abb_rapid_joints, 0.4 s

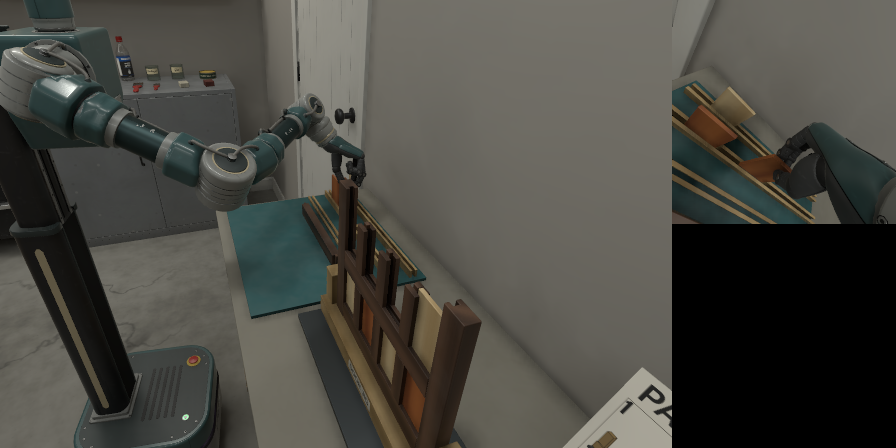R joints 62 18 -67 84 24 -85 44, 647 -11 127, 4 -26 -97, 99 14 0, 2, tips 15 37 124, 24 53 125, 7 53 125, -10 40 60, -21 41 54. Torso joints 746. Base. Camera 425 -944 571, 17 85 -51, 98 -19 1
MoveAbsJ [61.6,17.6,-66.7,84.1,24.4,-84.6,43.8], vmax, fine, tool0;
g_MoveTo 1.5;
Set_thumb [15.4,36.7,123.8];
Set_index [24.2,53.2,125.5];
Set_middle [6.5,53.3,124.9];
Set_ring [-9.9,40.1,60.2];
Set_little [-21.1,40.7,54.2];
Set_torso [745.9];
Set_base [0.0,0.0,0.0];

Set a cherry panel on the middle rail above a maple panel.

MoveAbsJ [65.1,29.2,-61.8,93.1,32.6,-87.7,38.1], vmax, fine, tool0;
g_MoveTo 0.0;
Set_thumb [16.3,49.3,119.5];
Set_index [22.2,48.1,123.4];
Set_middle [5.7,47.3,121.9];
Set_ring [-9.9,41.1,57.2];
Set_little [-21.1,40.7,52.2];
Set_base [-0.1,0.0,0.0];
